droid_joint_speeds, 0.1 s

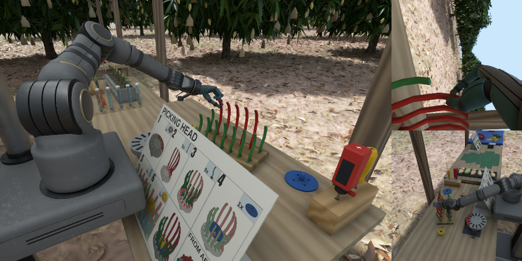R joints -70 64 -48 82 -54 24 80, 608 232 164, 42 -52 -74, 91 26 34, 0, tips 13 30 104, 13 48 106, 5 36 62. Torso joints 592. Base. Camera 101 -457 479, 44 77 -46, 87 -49 0

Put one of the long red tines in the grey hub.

[0.00, 0.00, 0.00, 0.00, 0.00, 0.00, 0.00, 1.00, -0.002, -0.022, 0.001, 0.000, 0.000, 0.000, 0.000, 0.000, 0.000, 0.000, 0.000, 0.000, 0.00]
